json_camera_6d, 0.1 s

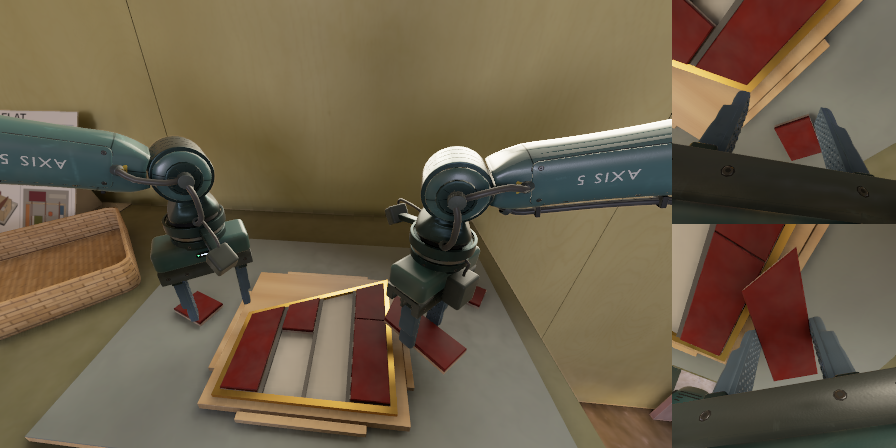R 117 138 391, 0 85 52, 79 -32 52, 48. L -173 117 427, 0 85 52, -90 23 -38, 63. Base. Camera 398, 0 -85 -52
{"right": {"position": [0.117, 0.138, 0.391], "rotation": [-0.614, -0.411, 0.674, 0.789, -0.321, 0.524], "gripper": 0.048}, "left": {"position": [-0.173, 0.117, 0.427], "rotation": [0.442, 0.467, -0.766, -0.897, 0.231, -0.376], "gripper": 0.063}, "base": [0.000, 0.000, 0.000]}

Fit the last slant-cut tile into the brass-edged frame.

{"right": {"position": [0.067, 0.128, 0.410], "rotation": [-0.332, -0.495, 0.803, 0.943, -0.168, 0.287], "gripper": 0.040}, "left": {"position": [-0.212, 0.109, 0.453], "rotation": [0.740, 0.350, -0.575, -0.673, 0.386, -0.631], "gripper": 0.063}, "base": [0.000, 0.000, 0.000]}
